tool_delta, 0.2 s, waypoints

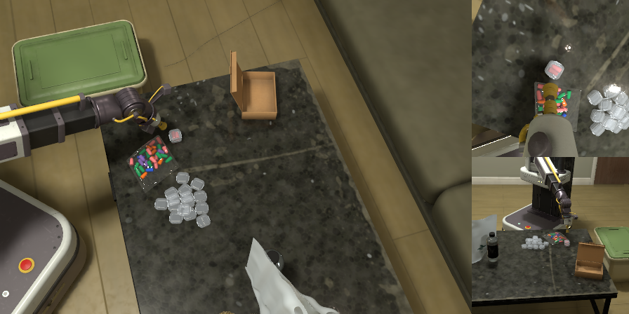R -171 1273 761, 35 91 19, 83 -21 -51, 40. Camera 1359, 3 89 46, 100 -4 0

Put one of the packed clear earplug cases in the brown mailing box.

R505507518509485502500
